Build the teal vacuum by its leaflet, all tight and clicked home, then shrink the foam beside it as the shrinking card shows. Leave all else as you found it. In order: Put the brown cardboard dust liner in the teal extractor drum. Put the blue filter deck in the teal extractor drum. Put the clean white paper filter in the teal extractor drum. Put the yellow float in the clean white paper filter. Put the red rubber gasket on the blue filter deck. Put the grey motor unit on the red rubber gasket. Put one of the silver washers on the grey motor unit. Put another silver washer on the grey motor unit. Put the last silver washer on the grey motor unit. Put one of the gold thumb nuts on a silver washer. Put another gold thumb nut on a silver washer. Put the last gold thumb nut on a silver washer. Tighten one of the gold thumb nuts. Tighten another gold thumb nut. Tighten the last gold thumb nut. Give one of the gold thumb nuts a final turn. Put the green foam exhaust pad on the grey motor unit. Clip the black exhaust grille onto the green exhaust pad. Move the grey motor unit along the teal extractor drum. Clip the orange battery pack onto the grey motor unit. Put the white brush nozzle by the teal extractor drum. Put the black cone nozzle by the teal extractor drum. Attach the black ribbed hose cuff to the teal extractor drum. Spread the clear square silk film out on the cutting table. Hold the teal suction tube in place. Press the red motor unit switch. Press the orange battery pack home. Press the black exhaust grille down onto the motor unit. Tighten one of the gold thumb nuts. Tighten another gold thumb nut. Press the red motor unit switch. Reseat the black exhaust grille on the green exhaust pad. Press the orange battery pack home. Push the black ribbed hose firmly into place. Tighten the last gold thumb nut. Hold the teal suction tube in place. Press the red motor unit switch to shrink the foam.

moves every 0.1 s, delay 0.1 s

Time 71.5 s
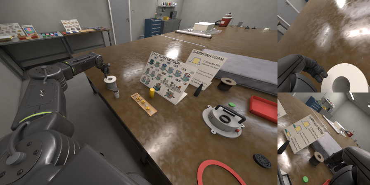C543 R635553294508597525529474592081t513490603i518589604m503590605r489590602l476588586e620536189 L434606416500600496501496400051t513493605i520429605m505429605r491466555l482467550e413552322 E529543

L509499481
L505498488
hold
hold
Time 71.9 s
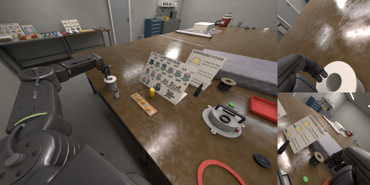C543 R635553294508597525529474592081t513490603i518589604m503590605r489590602l476588586e620536189 L436606412500600498501498400051t513493605i520429605m505429605r491466555l482467550e409552320 E529543

hold
hold
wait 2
L500499498
hold
